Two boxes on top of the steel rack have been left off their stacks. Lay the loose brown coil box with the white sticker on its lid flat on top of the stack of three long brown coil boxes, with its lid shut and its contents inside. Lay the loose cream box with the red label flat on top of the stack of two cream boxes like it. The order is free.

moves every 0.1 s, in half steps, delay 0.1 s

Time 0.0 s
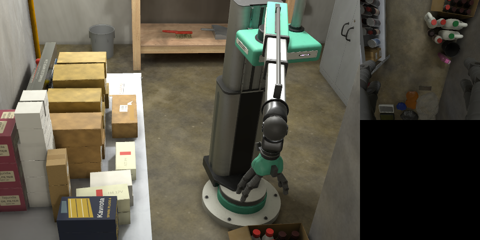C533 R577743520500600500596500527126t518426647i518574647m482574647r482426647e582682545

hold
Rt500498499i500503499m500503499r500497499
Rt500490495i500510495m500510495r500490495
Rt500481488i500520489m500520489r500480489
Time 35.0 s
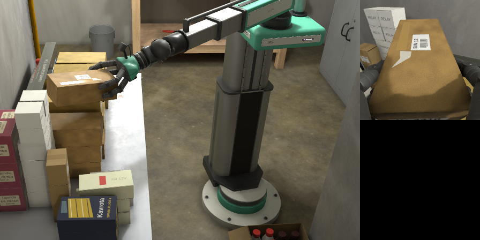C533 R439680568418529450448500586088t518448647i518552647m482553647r482448647e506662618

R479506435499532498500
R484506439501532497500
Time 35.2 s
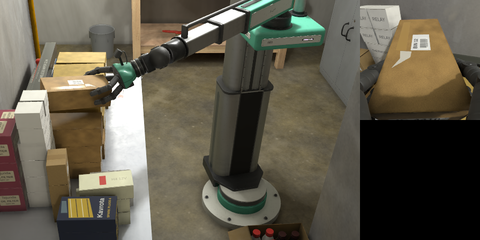C533 R435681559412531464463501593088t518448647i518552647m482553647r482448647e505662598

R488506449501528497500
R493506455500524496500
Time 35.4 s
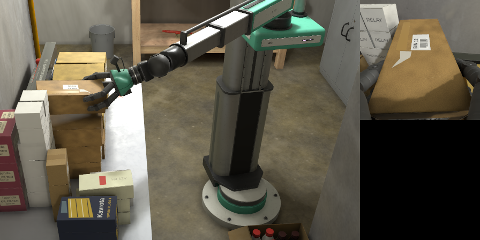C533 R434682555409532473471501596088t518448647i518552647m482553647r482448647e505663592

R497512464502520495500
R499516470503514492500
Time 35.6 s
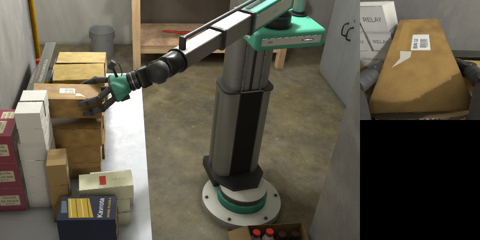C533 R433683549408534483483501598088t518448647i518552647m482553647r482448647e504662578

R502518484500508491500
R502518495500504491500
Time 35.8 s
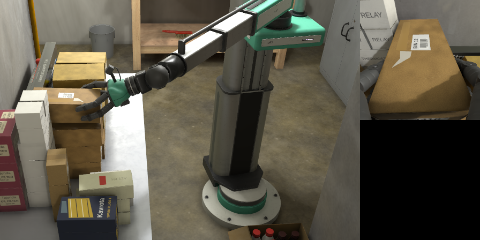C533 R433686546408538488487500599088t518448647i518552647m482553647r482448647e503662574

R502514499501502493500
R502508499
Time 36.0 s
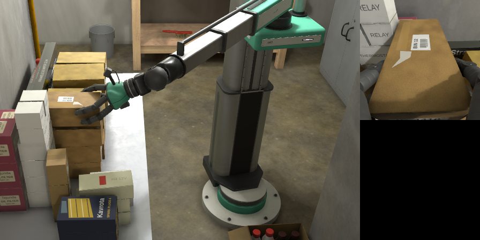C533 R433687546409541489488500599088t518448647i518552647m482553647r482448647e503662573

R503502501500500500500
hold
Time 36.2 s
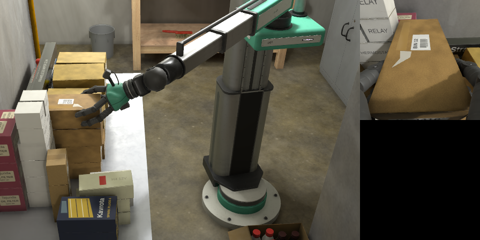C533 R433689545410542490489500599088t518448647i518552647m482553647r482448647e502663573

hold
R500498500t501513500i499479500m499480500r499522500
